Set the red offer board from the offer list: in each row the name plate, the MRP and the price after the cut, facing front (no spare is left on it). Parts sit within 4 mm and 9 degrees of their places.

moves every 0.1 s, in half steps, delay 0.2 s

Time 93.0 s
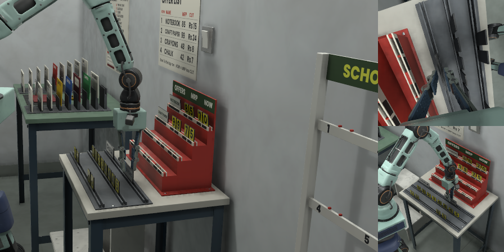C514 R458638643501600500407500462021e414492642

hold
R500498500500500500479
hold
hold
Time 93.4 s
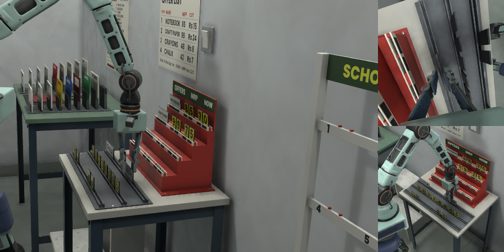C514 R458639643501600500407501462021e414492642

hold
hold
hold
hold
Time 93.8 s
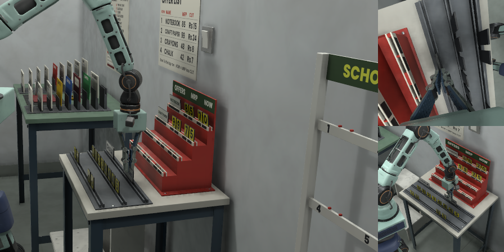C514 R458638643501600500407501462003e414492642

R498488499
R500476500
R502462513e478478515
R506452529
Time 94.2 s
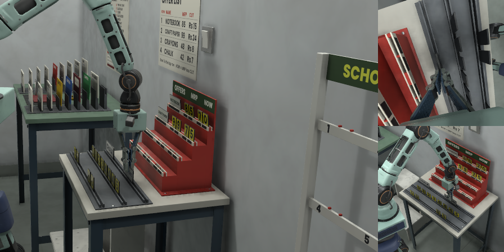C514 R457637642501600500407501462003e413490642

R508446553
R511444573
R514446584
R517450591
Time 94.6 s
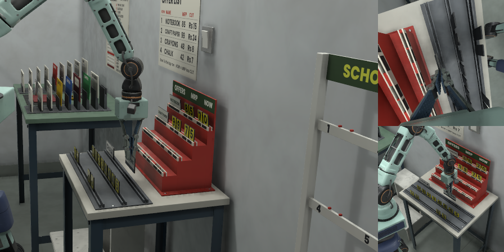C514 R458626651501600500407501462003e405485648

R519456592
R520460593e480508539
R522462594e486516540
R524466595
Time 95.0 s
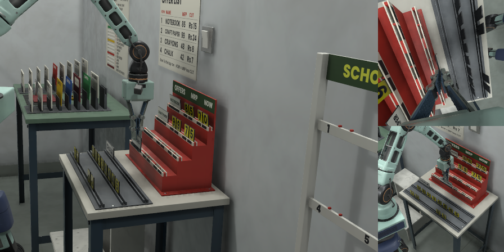C514 R462615671501600499407500462003e399485656

R527474585
R526484571
R524494551
R520502530
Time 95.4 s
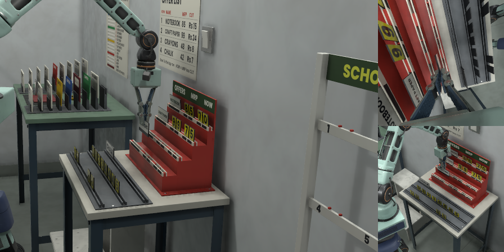C514 R466608690500600499407500462003e399490663

R512504511
R507502504
hold
hold
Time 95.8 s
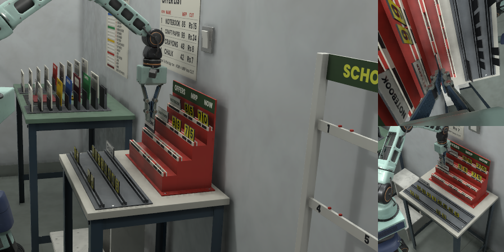C514 R470608696500600500407500462003e401493665

hold
R500506500
R500514500
R500518500
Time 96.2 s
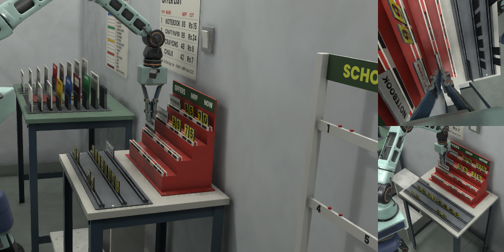C514 R470609696501600500407501462003e401494665

R500518500
R500516500
R500514500500500500510
R500508500500500500506
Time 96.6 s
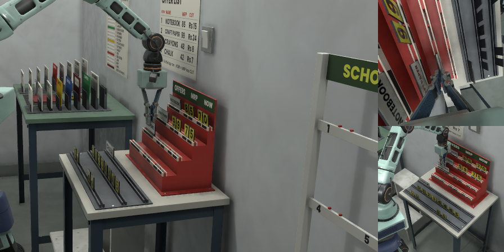C514 R470613696501600500407501462003e402495666

hold
hold
R500498500
R500486500
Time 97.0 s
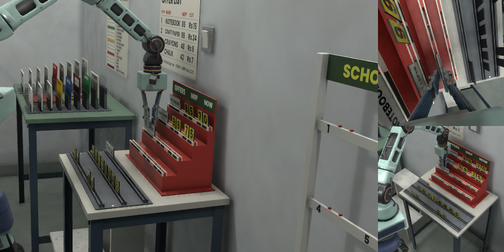C514 R470614696501600500407500462012e402496666

R498472499
R497462494
R493462484e482474492
R483476462
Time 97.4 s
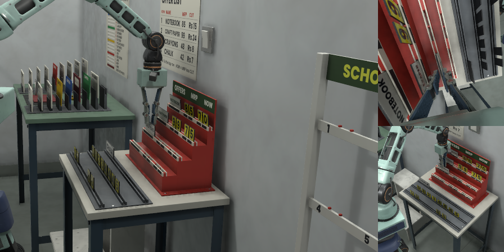C514 R470609696501600500407501462012e401493664

R470494439500498500509
R463510416
R457520406
R455526402
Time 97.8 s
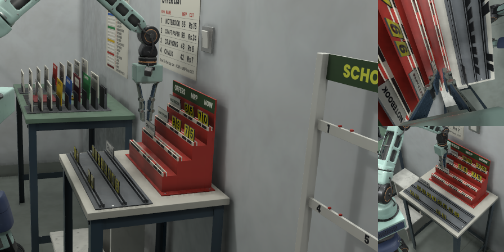C514 R464607683501600500408501462019e397485659

R456530403e497476466
R457536402499502502500e502484469
R456540403
R457542406
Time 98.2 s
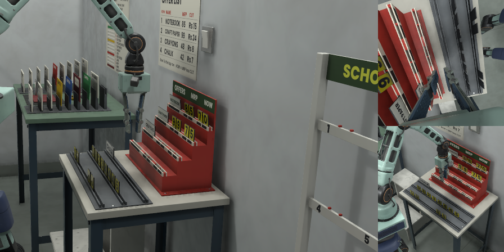C514 R455613662501600500407501462021e396479650

R458544409
R461546415
R467546425
R477540448
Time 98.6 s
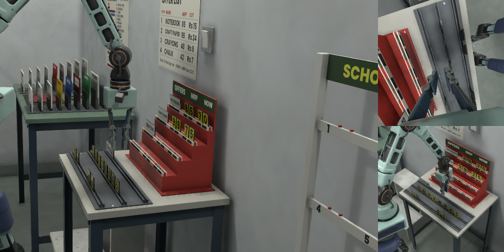C514 R447623641501600500407501462021e401478640

R485532470
R493518489
R498508496
hold
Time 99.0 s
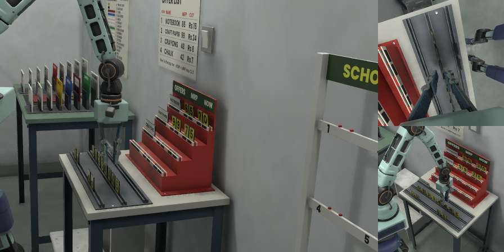C514 R444630633501600500407501462021e406480635

hold
hold
hold
R502510501
R502520501
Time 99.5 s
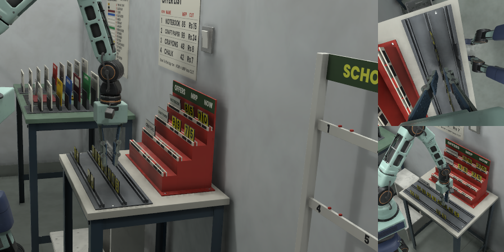C514 R443631633501600500407500462021e406481635

R502530501
R500532500
R498526499
R500516500
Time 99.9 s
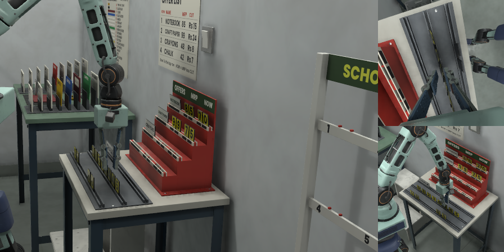C514 R444635634500600500407500462021e410485635

R500508500
hold
hold
R500500500500498500479
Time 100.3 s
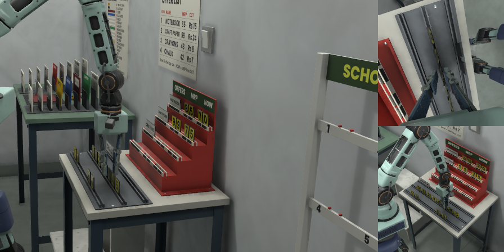C514 R444639633501600500407500462021e412487635

hold
hold
hold
hold
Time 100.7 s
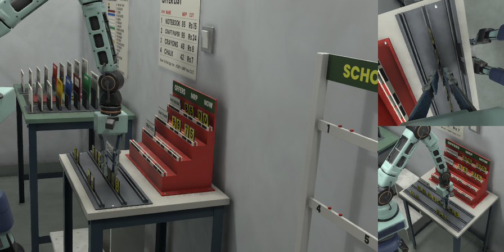C514 R444639633501600500408500462007e412487635

hold
R500498500
R500488500
R502476501
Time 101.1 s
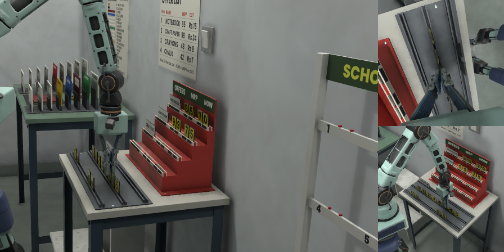C514 R444639633501600500408500462003e412486635

R507462508e472478521
R517452519e465476528
R533446535e467480529
R549444547e472486532
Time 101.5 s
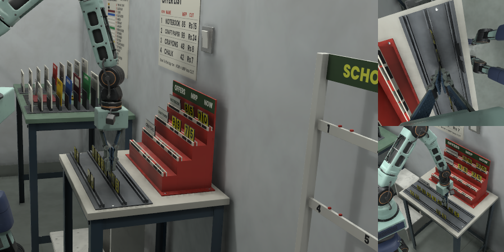C514 R445632635501600500408501462003e406482638

R558444556e478494534
R560448560e487500530
R564454562
R566458561
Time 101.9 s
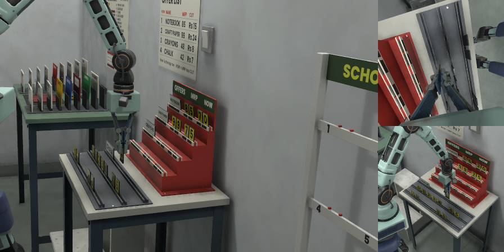C514 R455620646500600500408500462003e401480644

R568462562
R568466562501502498500
R563478555
R556486546
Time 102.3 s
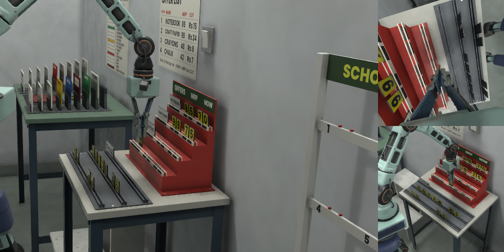C514 R469610660500600499408500462003e403484650

R542496531
R527502518
R514504508
R508502502
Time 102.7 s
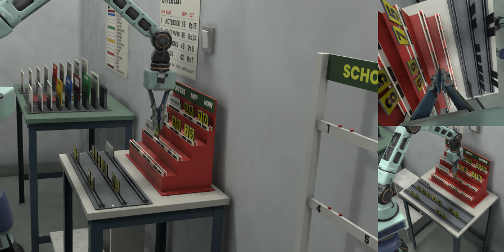C514 R479608669500600499407500462003e408490653

R503502499
hold
hold
hold
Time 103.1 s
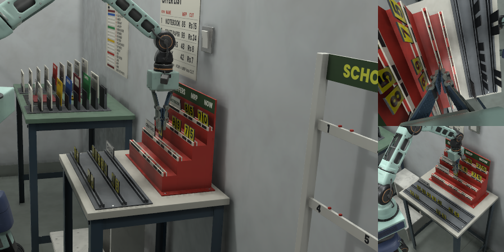C514 R481609669501600500407501462003e408491653

R500508500
R499516502
R500520500
R500518500
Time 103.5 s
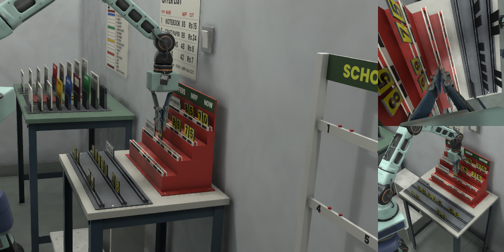C514 R481610669501600500407501462003e409492653

R500516500
R500512500500498500510
R500506500500498500506
R500502500
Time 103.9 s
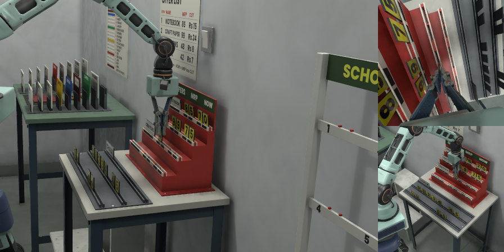C514 R481614669501600500408501462005e410494653

hold
R499498502e493500508
R499486502
R500472500
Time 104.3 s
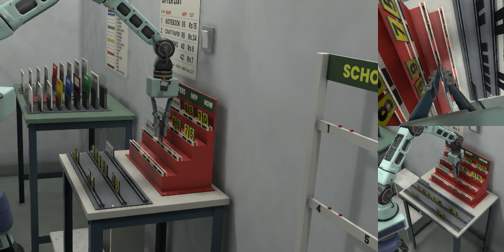C514 R481614669501600500408501462012e410494654

R497462494
R487462490
R467476477
R447494460500500500509
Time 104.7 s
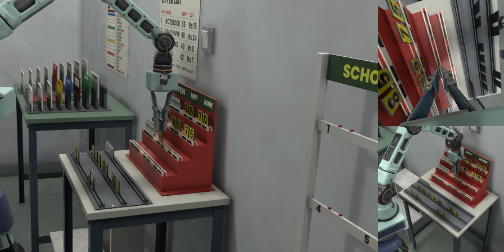C514 R479607668501600500408501462012e406489652

R430510446
R418518439
R413526434
R415532435e477472480
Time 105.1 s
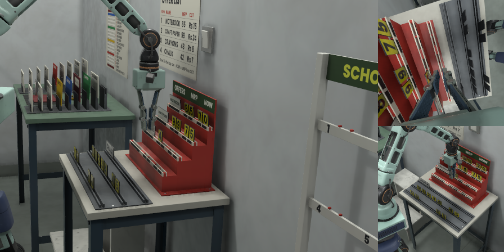C514 R465608657501600500408501462012e400480647

R415536435e483480481
R417538436e492484474
R419542437498502503500e499490469
R419546440e509496468
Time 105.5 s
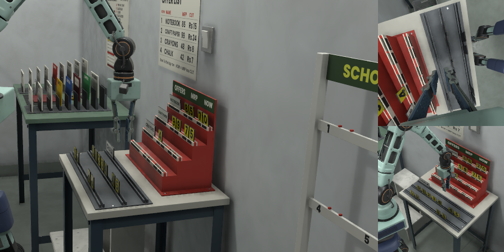C514 R448616642502600500408501462021e396474641

R427546446499500502500e517502466
R436546451e524508466
R455540465
R476530482
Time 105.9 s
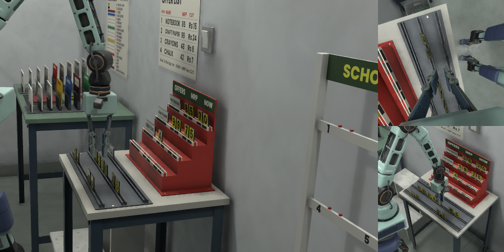C514 R432626630501600500407500462021e399474633

R489518491
R497508498
hold
hold
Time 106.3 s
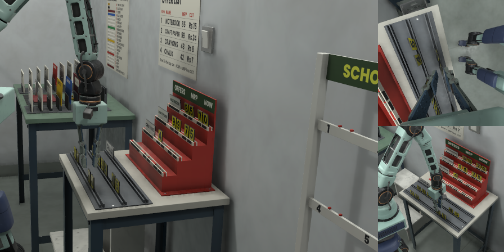C514 R429631627500600499407500462021e403477630

hold
R500508500
R500518500
R500530500
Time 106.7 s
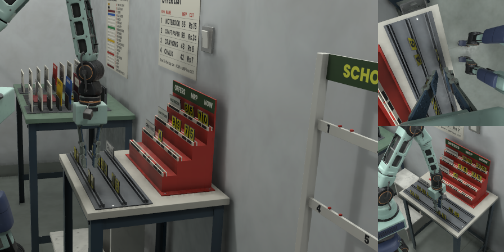C514 R429631627500600499407500462021e404477630

R500534500
R500528500
R500518500
hold
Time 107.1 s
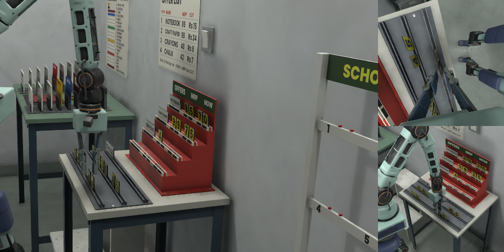C514 R429638627500600499407500462021e409482629

hold
hold
R500500500500500500479
hold
hold
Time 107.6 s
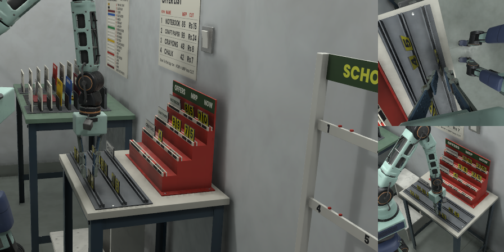C514 R429639627500600499407500462021e410483629

hold
hold
hold
R500494500
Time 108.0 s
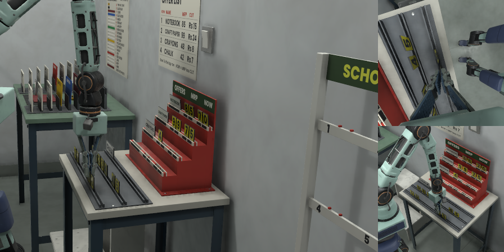C514 R429639627500600499407500462003e410483629

R500484500
R505470503
R516460509
R534454517
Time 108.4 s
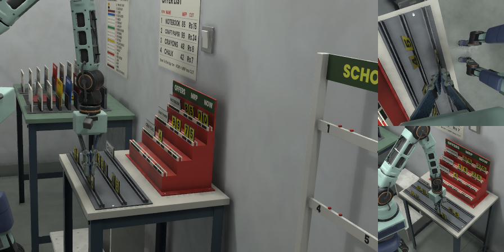C514 R429636627500600499407500462003e407480630

R555450529
R570450538
R577452542e484498539
R582456542e492506534
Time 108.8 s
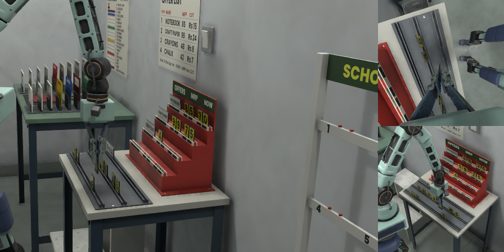C514 R437626632500600499407500462003e400476636

R583460543501500498500e500512528
R584464546
R584466546
R587470545
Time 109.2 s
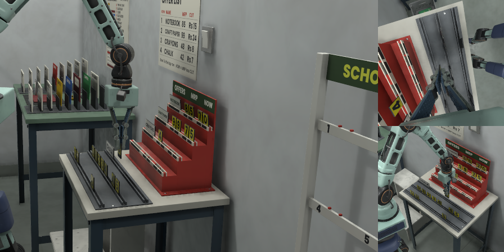C514 R455616642500600499407500462003e400478643

R585474544
R582478542
R575486538
R557494528
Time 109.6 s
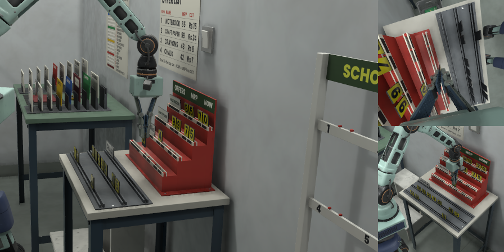C514 R473609653500600499408500462003e406485647

R538502518
R522504510
R510502506
R503500502499500497500
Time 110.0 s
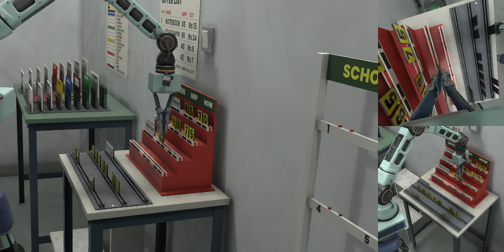C514 R484608659500600499407500462003e411491648

Re497500510
R500500500
hold
hold
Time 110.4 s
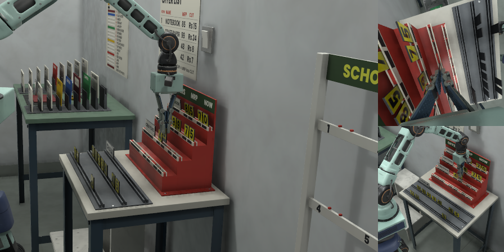C514 R485608659501600499408501462003e410492649

R501508498
R501516498499500502500
R502520501
R502518501
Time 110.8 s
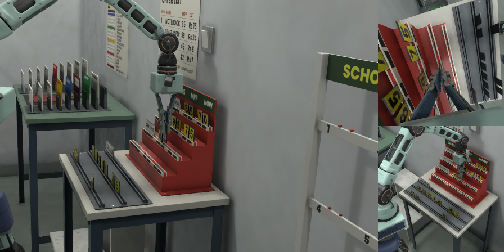C514 R485610659501600499407501462003e411493650

R500516500
R500512500501500498510
R500508500500500500506
hold
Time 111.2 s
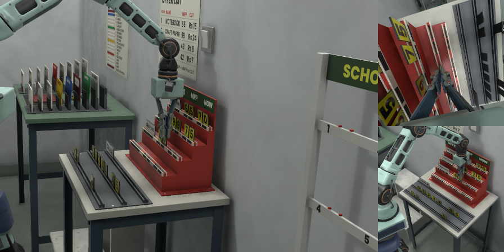C514 R485614659501600499407500462003e412495650

hold
R500498500
R500486500
R498472499
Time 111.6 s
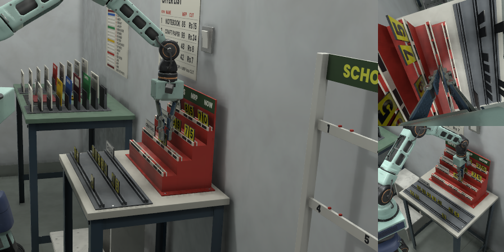C514 R485614659501600499407500462012e413495650

R495462497
R489462491
R472478472
R454496455502500501509
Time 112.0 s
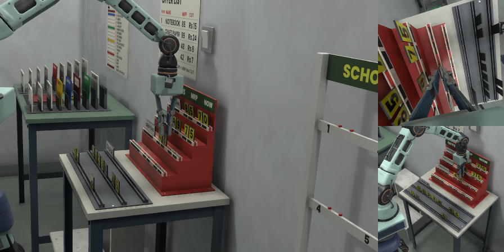C514 R484608659501600499407500462012e410490649

R440514440
R429528431e476466477
R425538429
R427542430
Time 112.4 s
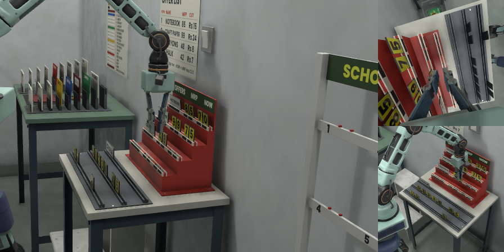C514 R474608648501600500407501462021e405482643

R430548430
R431552432
R438552439
R448552449
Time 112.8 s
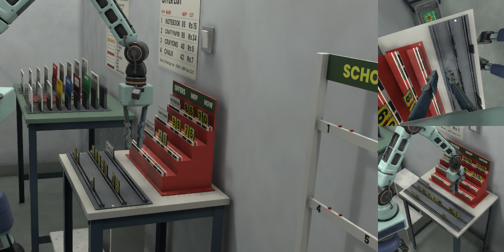C514 R459618632501600500407501462021e404479635

R464544466
R479532481
R491518492
R498510496
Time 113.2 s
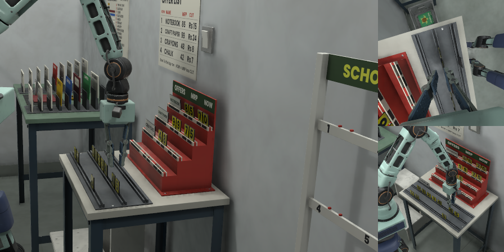C514 R449629622501600500407500462021e409481629

hold
hold
hold
R499508502
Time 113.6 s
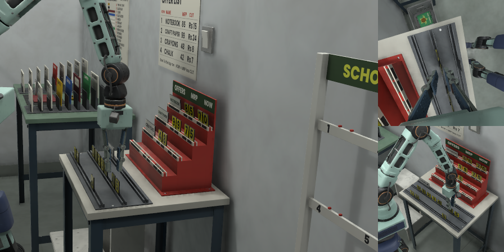C514 R449631621500600500407500462021e410482629

R499518502
R499528502
R500534500
R500528500
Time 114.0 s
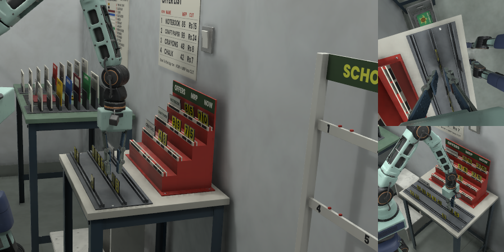C514 R448634621500600499407500462021e412485629

R502516501
hold
hold
R500500500500500500479
